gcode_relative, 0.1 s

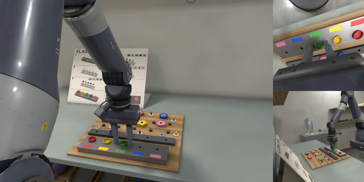R 441 -19 47, 0 0 -100, -1 100 0, 35. Base. Camera -50 -216 417, 90 26 -36, 26 -96 -5

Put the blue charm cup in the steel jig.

G91 G1 X5.6 Y5.2 Z5.6
